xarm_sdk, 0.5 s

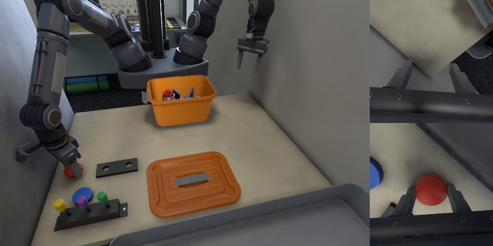R 528 -431 21, 0 0 -100, -79 -61 0, 54. L 360 301 207, 0 0 -100, -81 -59 0, 65. Base. Camera 1025 -209 557, -72 25 -64, 32 95 1
right.set_servo_cartesian([528.1, -431.3, 20.7, 179.9, 0.1, -52.2])
right.set_gripper_position(416)
left.set_servo_cartesian([359.8, 301.4, 207.2, 179.8, -0.1, -54.0])
left.set_gripper_position(503)
base.move(0.0, 0.0, 0.0)

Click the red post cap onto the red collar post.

right.set_servo_cartesian([478.7, -349.2, 85.4, 179.9, 0.2, -52.2])
right.set_gripper_position(339)
left.set_servo_cartesian([359.5, 301.7, 207.4, 179.8, -0.1, -54.0])
